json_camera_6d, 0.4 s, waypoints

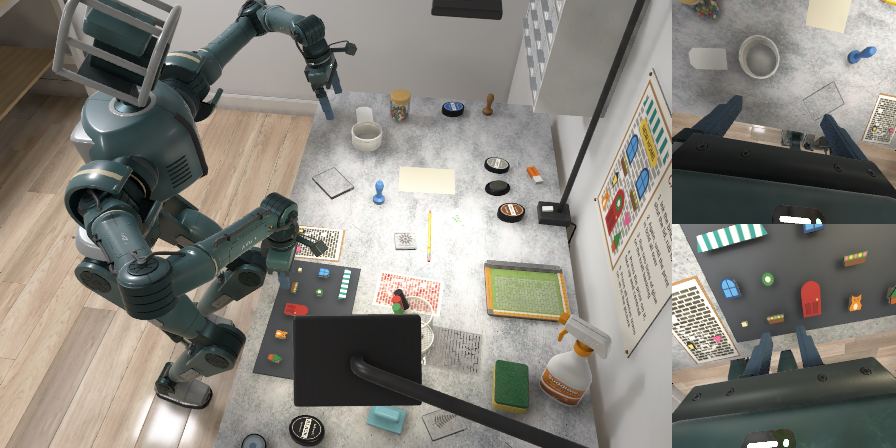R -109 116 1280, 2 68 74, -16 73 -67, 34. L -6 -327 1536, 28 69 67, -17 72 -67, 110. Base. Camera 1086, -2 -68 -73
{"right": {"position": [-0.109, 0.116, 1.280], "rotation": [0.987, 0.105, -0.118, -0.158, 0.728, -0.668], "gripper": 0.034}, "left": {"position": [-0.006, -0.327, 1.536], "rotation": [0.944, -0.071, -0.323, -0.175, 0.723, -0.668], "gripper": 0.110}, "base": [0.000, 0.000, 0.000]}

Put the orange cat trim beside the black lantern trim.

{"right": {"position": [-0.119, 0.197, 1.198], "rotation": [0.983, 0.124, -0.133, -0.181, 0.720, -0.670], "gripper": 0.034}, "left": {"position": [-0.006, -0.327, 1.536], "rotation": [0.944, -0.071, -0.323, -0.174, 0.724, -0.667], "gripper": 0.110}, "base": [0.000, 0.000, 0.000]}
